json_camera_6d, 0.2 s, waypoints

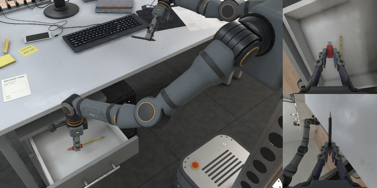R 37 -273 1180, -41 90 -13, 26 25 93, 8. L -273 215 1055, -11 77 63, -36 -62 70, 18. Camera 974, 0 -71 -70
{"right": {"position": [0.037, -0.273, 1.180], "rotation": [-0.873, -0.353, 0.335, 0.256, 0.253, 0.933], "gripper": 0.008}, "left": {"position": [-0.273, 0.215, 1.055], "rotation": [-0.928, 0.149, -0.341, -0.356, -0.624, 0.695], "gripper": 0.018}}

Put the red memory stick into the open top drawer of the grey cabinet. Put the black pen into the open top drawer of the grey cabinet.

{"right": {"position": [0.036, -0.272, 1.179], "rotation": [-0.871, -0.356, 0.339, 0.259, 0.253, 0.932], "gripper": 0.000}, "left": {"position": [-0.281, 0.258, 1.073], "rotation": [-0.917, 0.155, -0.368, -0.379, -0.628, 0.680], "gripper": 0.000}}
